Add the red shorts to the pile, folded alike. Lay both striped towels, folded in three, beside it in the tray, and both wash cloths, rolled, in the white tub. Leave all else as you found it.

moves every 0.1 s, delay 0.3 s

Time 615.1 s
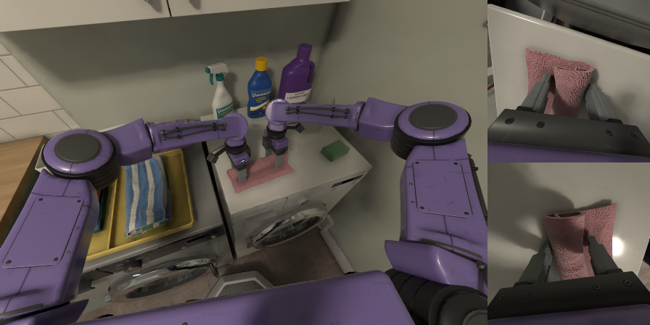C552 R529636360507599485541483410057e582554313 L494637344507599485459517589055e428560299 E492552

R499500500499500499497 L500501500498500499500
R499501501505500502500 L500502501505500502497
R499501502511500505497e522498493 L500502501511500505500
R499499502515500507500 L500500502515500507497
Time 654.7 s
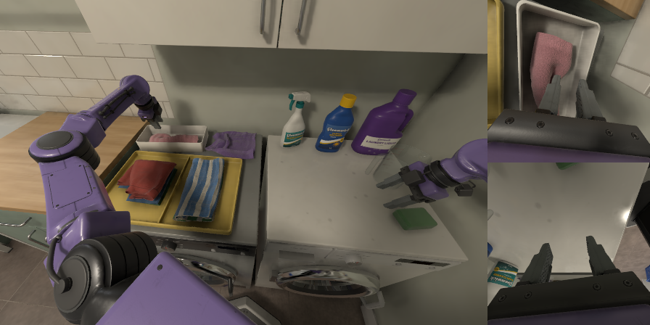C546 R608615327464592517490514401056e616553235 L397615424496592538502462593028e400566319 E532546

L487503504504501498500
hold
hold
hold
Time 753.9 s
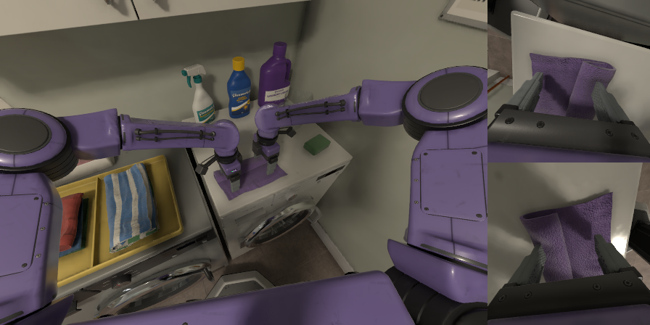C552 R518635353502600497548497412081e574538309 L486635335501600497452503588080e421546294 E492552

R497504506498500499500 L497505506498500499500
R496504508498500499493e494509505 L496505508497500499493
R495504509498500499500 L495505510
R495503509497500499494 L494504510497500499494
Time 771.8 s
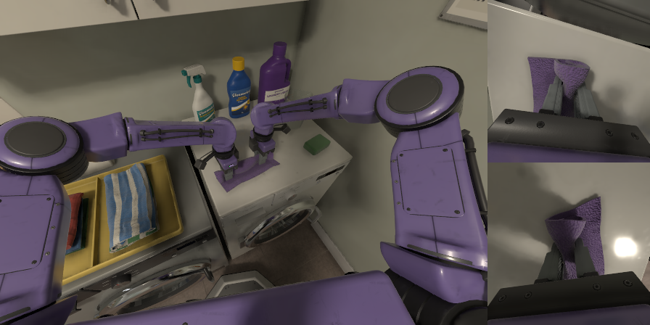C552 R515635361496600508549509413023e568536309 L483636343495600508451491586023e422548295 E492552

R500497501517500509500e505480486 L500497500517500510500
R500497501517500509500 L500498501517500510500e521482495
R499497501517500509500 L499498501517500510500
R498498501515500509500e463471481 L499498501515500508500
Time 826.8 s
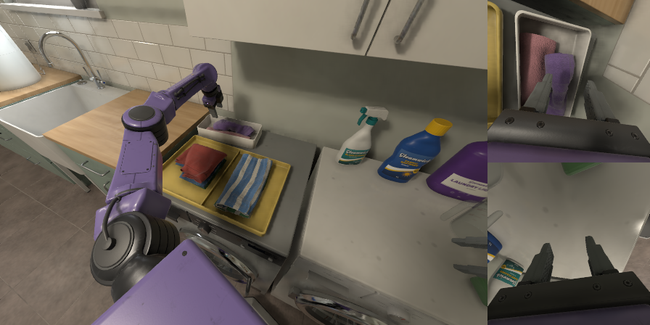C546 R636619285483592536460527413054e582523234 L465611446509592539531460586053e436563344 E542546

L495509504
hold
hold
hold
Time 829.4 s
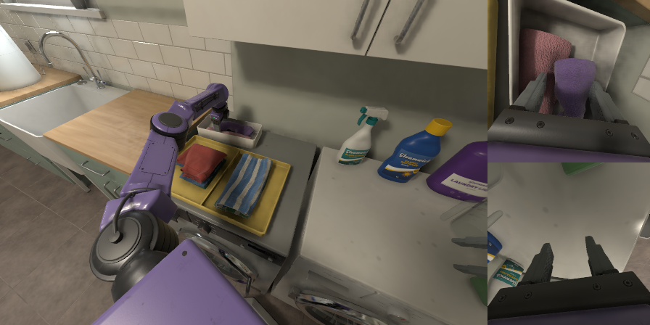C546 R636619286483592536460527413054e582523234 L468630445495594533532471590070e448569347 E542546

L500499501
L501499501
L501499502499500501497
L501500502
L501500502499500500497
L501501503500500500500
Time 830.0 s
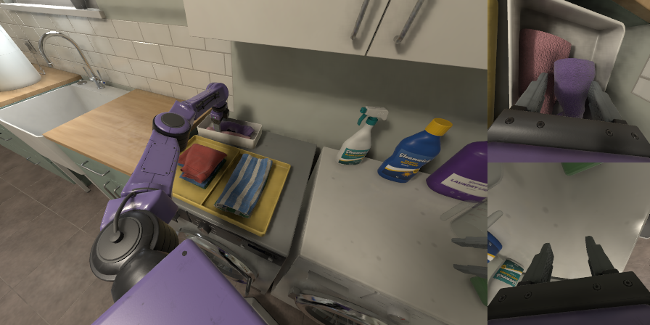C546 R636619285483592536460527413054e582523234 L468630446495595532532472590064e450570347 E542546

L501501503501500500497
L501502503502500500500
L501502503502500499497
L501502503
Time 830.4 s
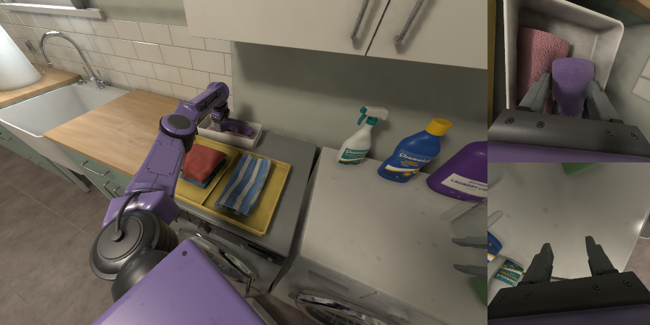C546 R636619285483592536460527413054e582523234 L468630446495595531533472590058e454571347 E542546

L500502503501500499497
L501501503
L501501503501500500497
L500501503502500500500
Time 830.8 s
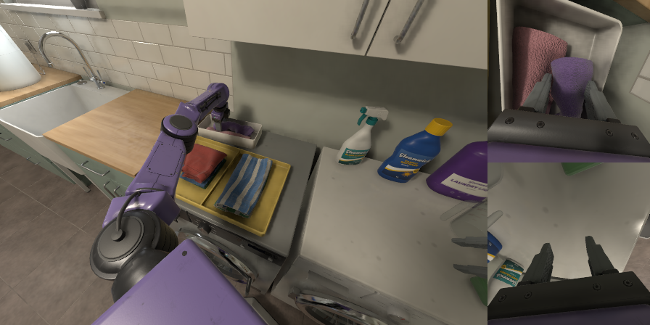C546 R636619286483592536460527413054e582523234 L469631447495594533532470590052e454572347 E542546

L500502503502500500497
L499502503502500499500
L499502503503500499497
L499501503503500499500
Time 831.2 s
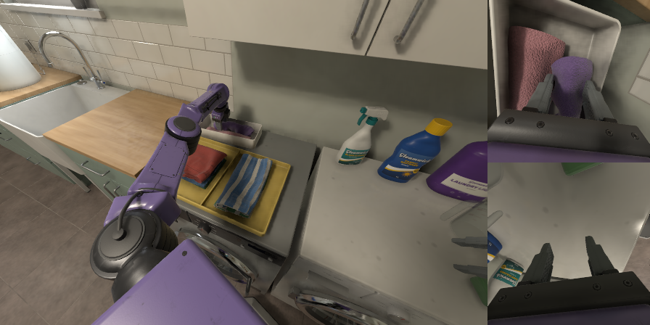C546 R636619285483592536460527413054e582523234 L469631448496594534532469589046e455572347 E542546

L499501502503500499497
L500500502503500499500
L500500501502500499497
hold
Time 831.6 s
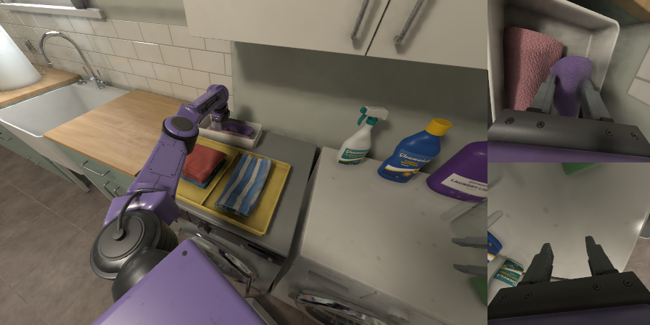C546 R636619285483592536460527413054e582523234 L469632449496593537532466588040e453572347 E542546

L500500500500500500497
hold
L500500500500500500497
hold
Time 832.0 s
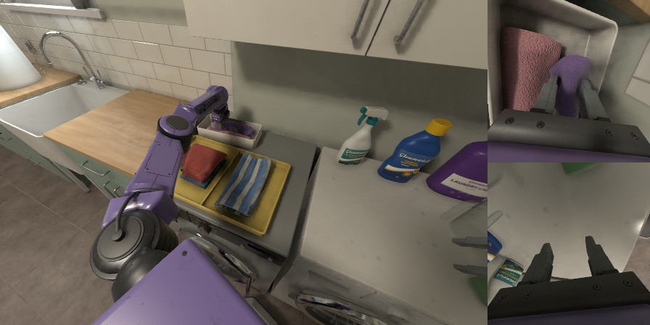C546 R636619286483592536460527413054e582523234 L469632450497592539532464588034e451571347 E542546

L500500499500500500497
hold
L500500500500500500497
hold
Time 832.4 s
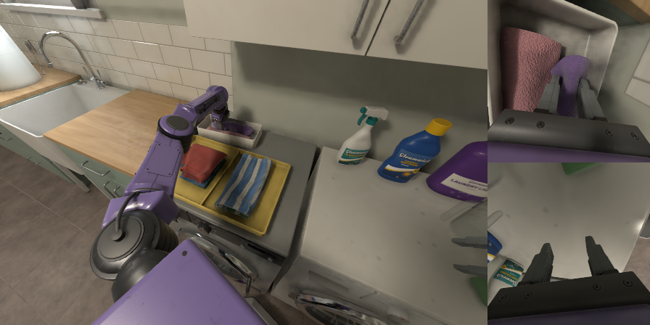C546 R636619286483592536460527413054e582523234 L469632450497592539532464588028e451571347 E542546

L500499501501500499497
L500498501
L499497500501500499497
L499497500501500500500
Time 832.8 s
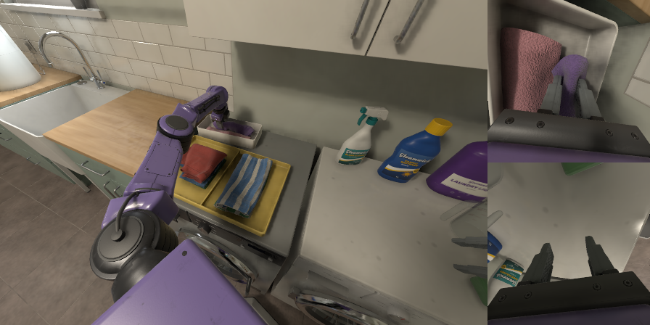C546 R636619286483592536460527413054e582523234 L469632450497592539532464588023e451571347 E542546

L499496501501500500497
L499495501
L499494502501499501497
L498494502502499501500
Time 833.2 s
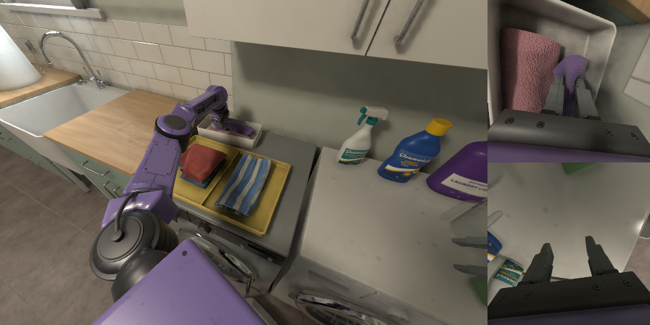C546 R636619286483592536460527413054e582523234 L468631450498592540532463587017e449571347 E542546

L497495502502499501497
L497496502
L496498502501500500500
L495499503502500500500
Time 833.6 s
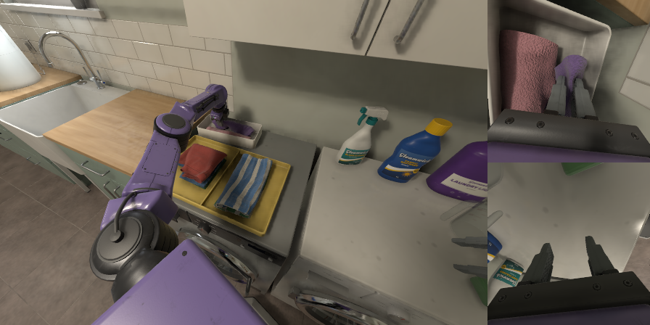C546 R636619285483592536460527413054e582523234 L468629451497591541531461587014e449570347 E542546

L494500503
L493500503
L491499504501499500500
L491500504502499500500
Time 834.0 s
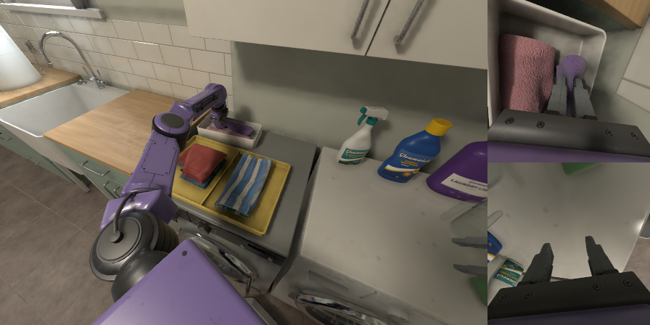C546 R636619285483592536460527413054e582523234 L466629452497590543531460586014e448569347 E542546

L491500504
L490501503
L491500503501500500500
L494500502
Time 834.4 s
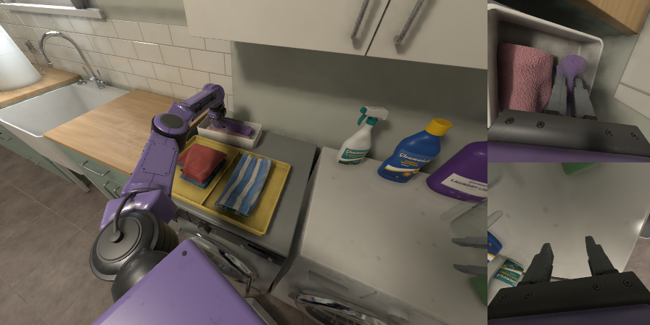C546 R636619285483592536460527413054e582523234 L464629453496590544530459586014e447570347 E542546

L497500501
hold
hold
hold
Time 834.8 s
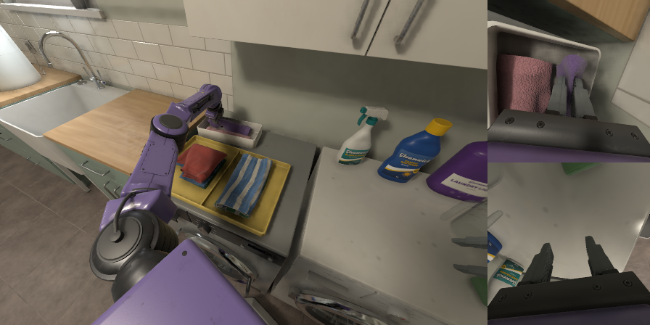C546 R636619285483592536460527413054e582523234 L461629454496589545530458585013e447570347 E542546

L500501500
L501503501
L501505501
L501505500500500500503
L500504500
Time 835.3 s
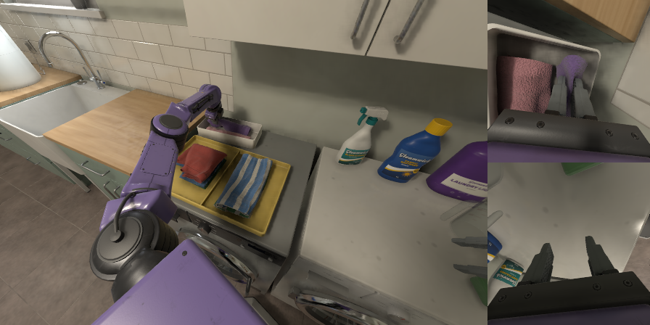C546 R636619286483592536460527413054e582523234 L461630454496589545530458585013e448571347 E542546

L500503499500500500507
hold
L500501497499500501505
L499499497
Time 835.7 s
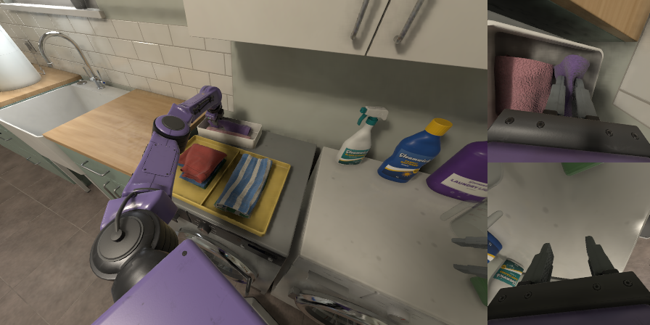C546 R636619286483592536460527413054e582523234 L461631454496589545530458585024e448572347 E542546

L498498496498500501504
L498496497e496501500
L499494497498500500504
L500492497
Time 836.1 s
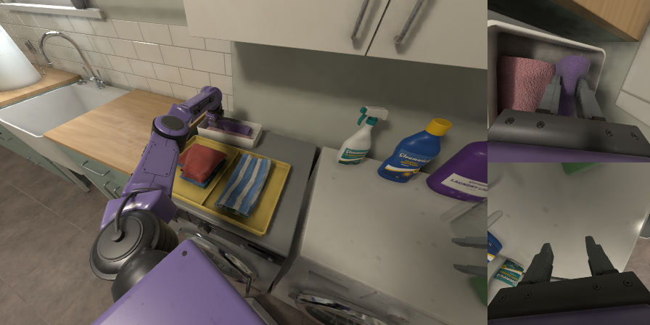C546 R636619285483592536460527413054e582523234 L461631453495589544531459586033e447571347 E542546

L499491497
L500489497
L499487496499500500504
L500484496499501499500
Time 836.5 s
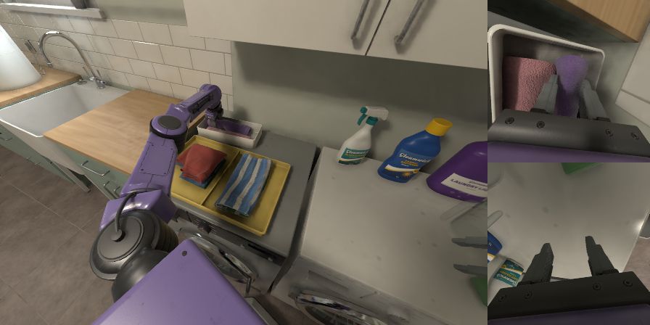C546 R636619285483592536460527413054e582523234 L461628452495590543531460587037e446571347 E542546

L500481496499501499503
L501478495499501498500
L502477493499501497503
L504475491498501497500
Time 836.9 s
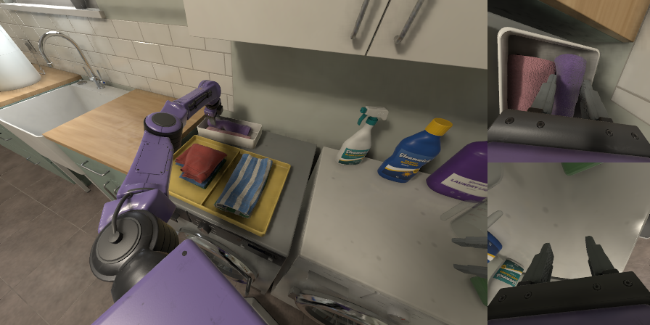C546 R636619285483592536460527413054e582523234 L461623451496591542531461587044e444568346 E542546

L505473489498502497504
L506472488497502497500
L507472488497502497506
L508473487497501497500
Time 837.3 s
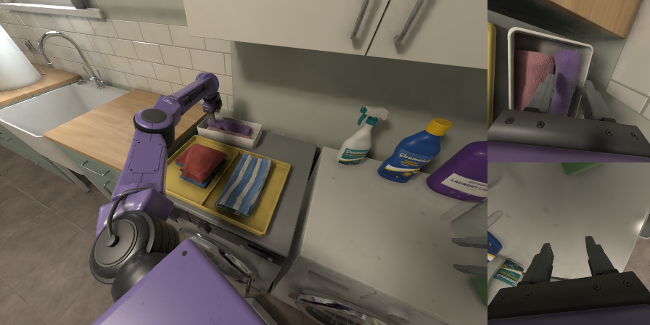C546 R636619285483592536460527413054e582523234 L462615448500591540531462587051e440564345 E542546

L509475487497501497503
L509479488
L507484490498501498500
L504490494
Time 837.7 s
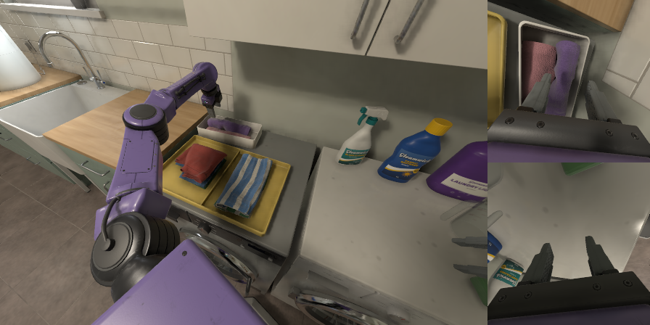C546 R636619286483592536460527413054e582523234 L465606444504593538531463588060e437561344 E542546

hold
hold
hold
L500505498500500500493
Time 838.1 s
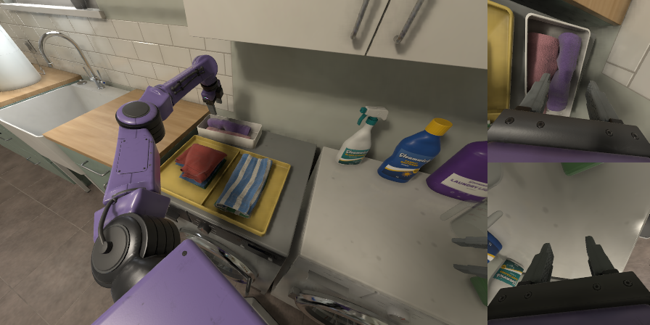C546 R636619285483592536460527413054e582523234 L466603442505593536531464588060e435559343 E542546

L500510497500500501500
L500518496
L500522496500500502493
L499525496501499502500e491510499
L499526496501499502493e492512500
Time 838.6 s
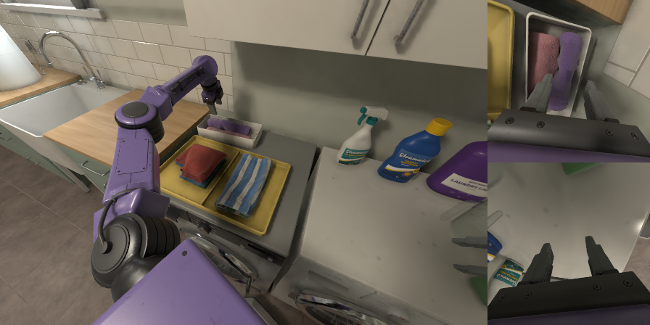C546 R636619286483592536460527413054e582523234 L466605441505593536531464588053e434560343 E542546

L499526497e494510500
L500526499500500501493e498509500
L501525500500500501500e502506502
L501525501500500501493
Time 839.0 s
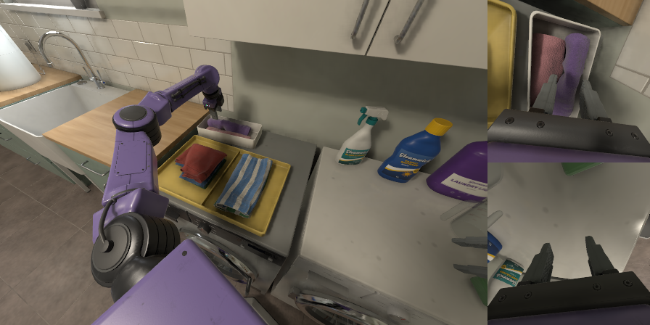C546 R636619285483592536460527413054e582523234 L466614440502593537531464588039e432563342 E542546

L501524502500499502500
L501523503499499501493
L501521503
L501518503500500501493
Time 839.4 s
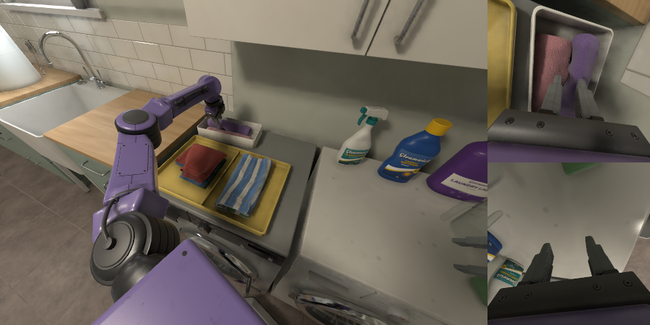C546 R636619285483592536460527413054e582523234 L466622440501593537532465588025e432565343 E542546

L501516502
L501515502500500501496
L501513502500500500500
L501512502500500500497
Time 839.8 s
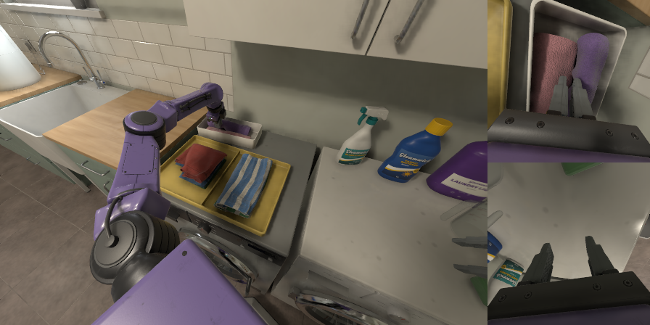C546 R636619285483592536460527413054e582523234 L466628441500593536532466588011e435567344 E542546

L501511502
L500509502
L500507502
L501505501
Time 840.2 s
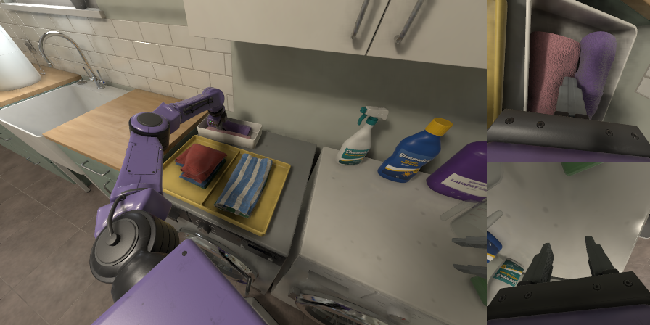C546 R636619285483592536460527413054e582523234 L467633442500593536532466588000e437568345 E542546

hold
hold
hold
L500500500499500500500
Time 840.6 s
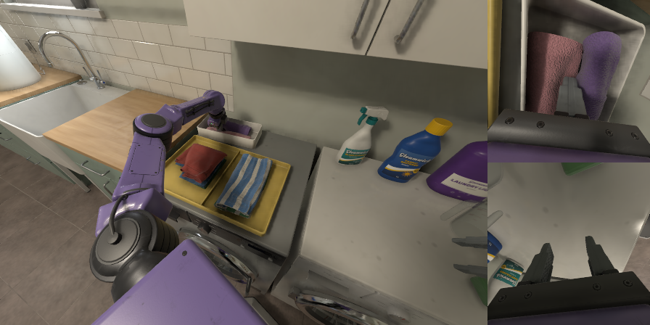C546 R636619285483592536460527413054e582523234 L467635442500593536532466588000e438569345 E542546

L499501499498500499500
L499502498497501499500
L499502497496501500500
L498502496495501501500
L498502495494500502500
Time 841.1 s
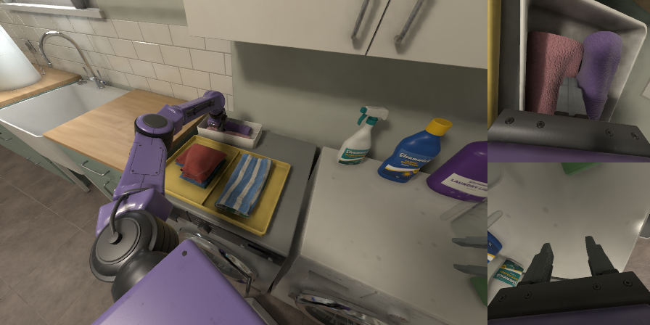C546 R636619286483592536460527413054e582523234 L467636442500594535532467589000e439569345 E542546

L498501494494500502500
L498501493494500502500
L497500492494500502500
L497501492494500502500
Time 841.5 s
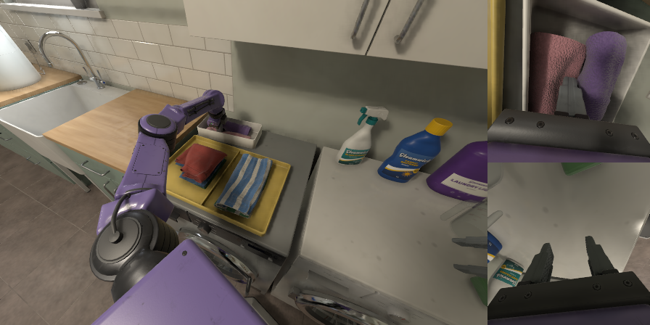C546 R636619286483592536460527413054e582523234 L466636441499596529533473590000e442570346 E542546

L498500493494500502500
L498501494495500502500
hold
hold
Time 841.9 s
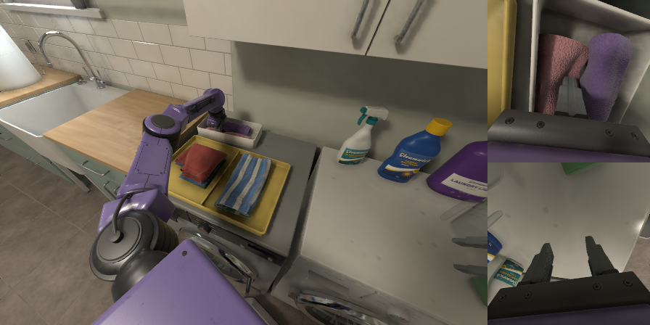C546 R636619286483592536460527413054e582523234 L465636439497597523533480592000e444570346 E542546

hold
hold
hold
hold
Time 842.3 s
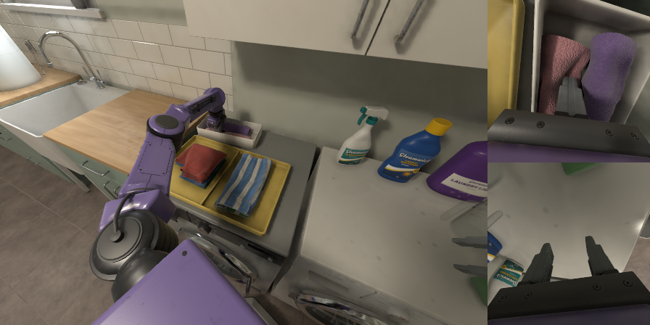C546 R636619286483592536460527413054e582523234 L465636438496598520533483593000e445570347 E542546

L500498500
L500497500501500500500
L500494501
L500491501502500499500
L501488501502500499500
L501485501503500499500
L502482501503500499500
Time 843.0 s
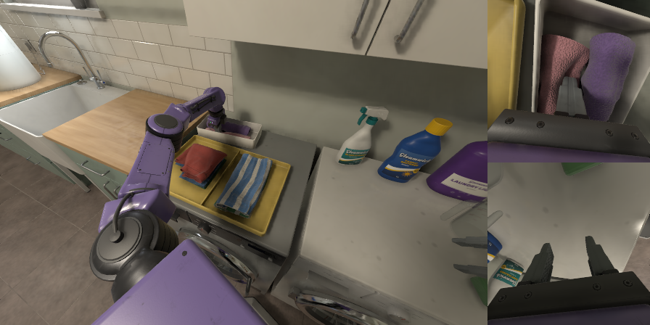C546 R636619285483592536460527413054e582523234 L465635438496598521533482592000e444570346 E542546

L505479500503500499500
L509476499503500499500
L512474498503500499500e492492497
L516477497503500498500
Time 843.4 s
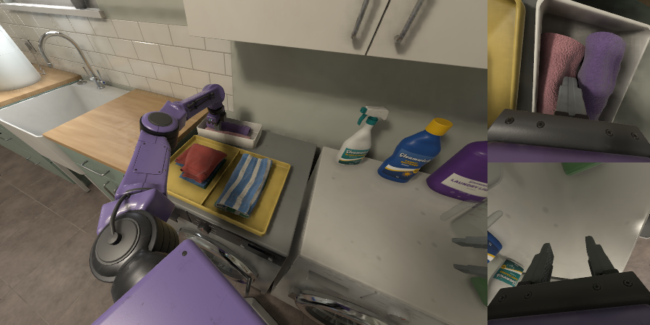C546 R636619285483592536460527413054e582523234 L466630438497597524533478592000e441567346 E542546

L517481496503500499500
L519485495503500499500
L520488494503500499500
L523490492503500499500
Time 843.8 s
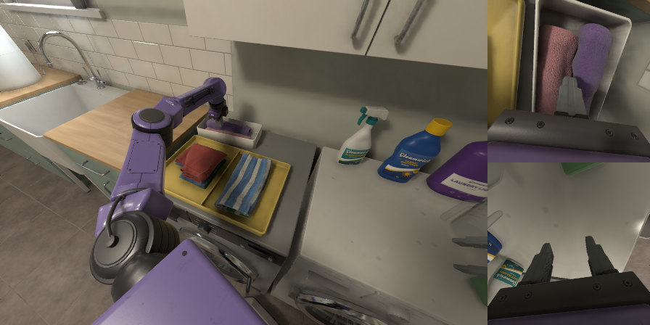C546 R636619286483592536460527413054e582523234 L470622437499596528533474591000e439564345 E542546

L526491492503500499500
L530492491503500499500
L531494491503500499500
L529496491502500499500
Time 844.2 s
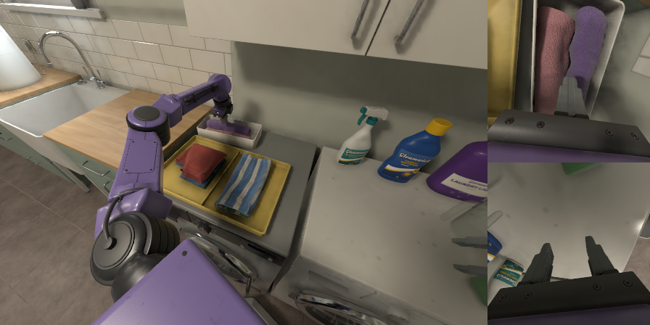C546 R636619286483592536460527413054e582523234 L478618435500595531532471590000e438562344 E542546

L523498492502500499500
L515498495
hold
hold
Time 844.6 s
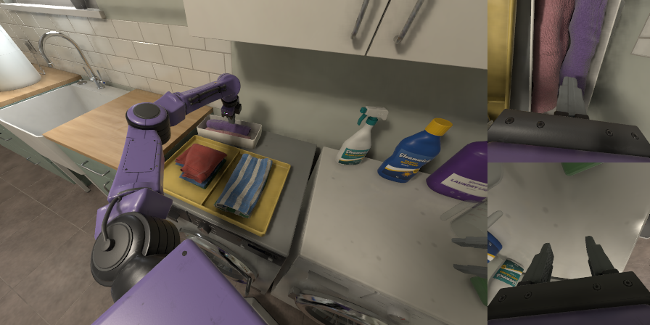C546 R636619285483592536460527413054e582523234 L487617432501594534532468589000e440561344 E542546

hold
hold
R500497499 L500494498500500500510
R499494498500500500503e495498502 L500488496500500501519
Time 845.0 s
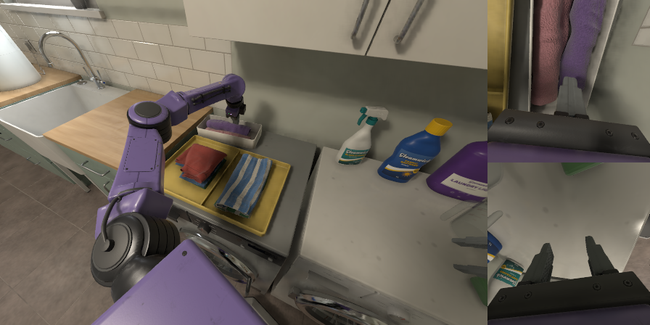C546 R636619285483592536460527413054e582523234 L489616432501594534532467589000e440560344 E542546

R498489497e492496501 L500479492500499501500
R496487496 L500474487500499502511
R496485495 L500471483501499502500
R496485494 L500471479501500502507e484494494
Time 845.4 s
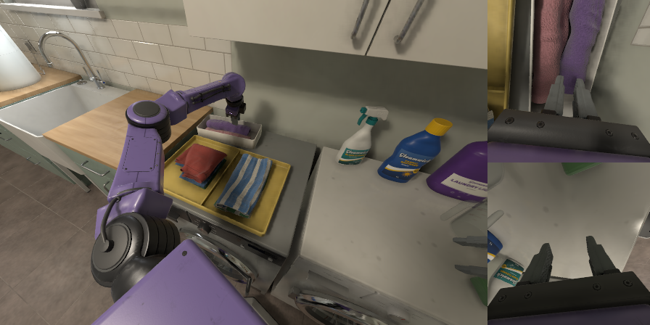C546 R635618285483592536460527413057e580523234 L489613431500594534532467589019e439559344 E542546

R496485494 L500473473500500501500
R495485494500500500504 L501475468498500500507
R494485494 L501477461497501500500
R494485494500500499504 L501478455497501500507
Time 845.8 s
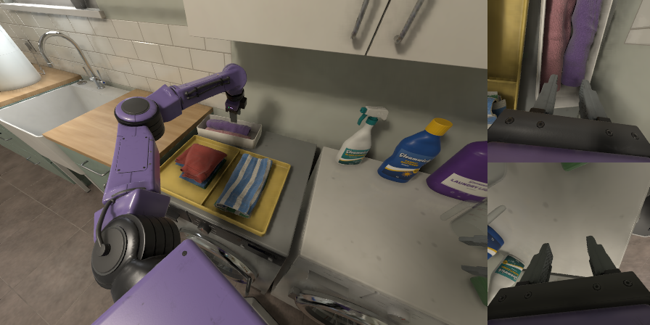C546 R634613283483592536460527413057e578520233 L489604424498594535532467589037e434557342 E542546

R493486493 L501480448497501500500
R493486492 L501481445497501500507
R493486492 L502483443497501500500
R494486493 L503484444497501500503
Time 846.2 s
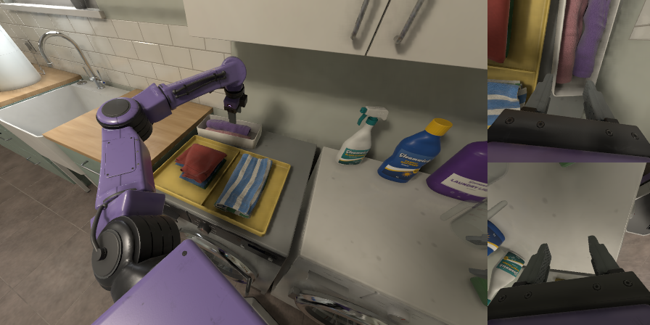C546 R632608281484592537460528413062e574517232 L490596408499594533533469589058e426556339 E542546

R494487493 L505486445496501499500
R494487493499500499504 L506487447496502498500
R494488493 L508488448
R495488493499500499503 L509489449497502498504
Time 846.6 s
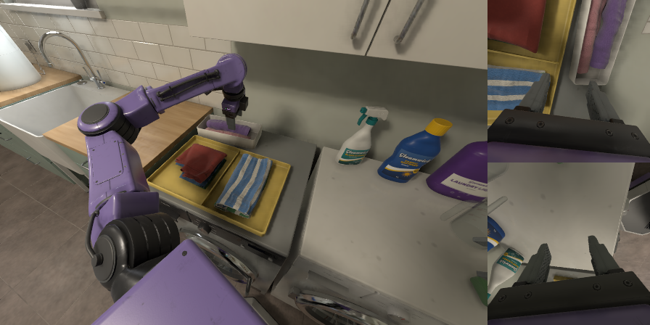C546 R630603279484592537460528413062e570514230 L491591392500595531534471590061e419557335 E542546

R495488493 L511490449497502498500
R495488493 L513491448496502497500e497501498
R495488493 L515491448496502497500
R495489493 L516492448496502497504
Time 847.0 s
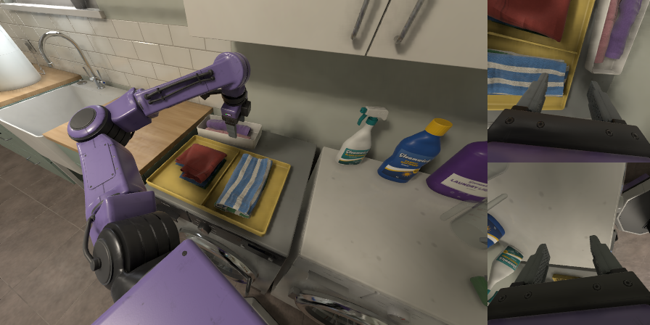C546 R628600277485592536460527412067e567512228 L493587375503596528535472590065e416558333 E542546

R495489492500500499503 L517493448497503498500
R495490493 L517494449497502498500
R496491494 L516495455497502498500
R497493495 L513497464
